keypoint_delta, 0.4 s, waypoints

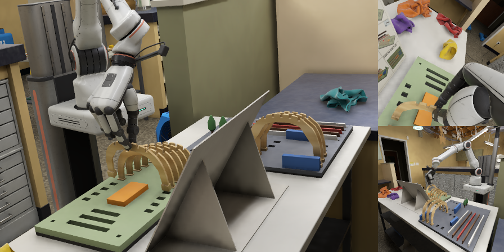R -197 403 1169, 13 99 10, -60 16 -78, 0, tips 21 56 176, 24 76 178, 9 64 89, -14 61 79, -31 59 72. Base. Camera 575, -3 31 95, 100 10 0

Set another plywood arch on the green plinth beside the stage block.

R500504497500501501499501501t503518494i503481493m500500500r500500500l501500500 B500500500
